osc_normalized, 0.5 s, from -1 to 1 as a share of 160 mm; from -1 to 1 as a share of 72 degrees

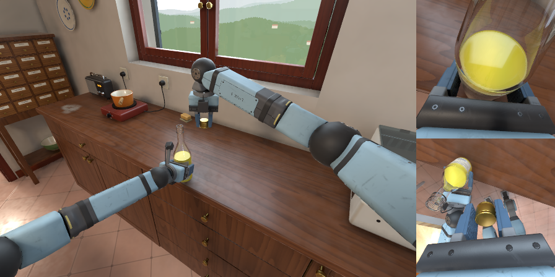R 764 -131 280, 0 0 -100, -25 -97 0, 31. L 796 -43 65, 74 -53 -41, -58 -81 0, 71. Camera 154 -18 609, 82 -17 -54, -20 -98 0

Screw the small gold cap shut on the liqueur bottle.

[0.195, 0.484, 0.027, -0.005, -0.001, 0.122, 1.00, 0.000, 0.000, 0.000, 0.000, 0.000, 0.000, -0.30]
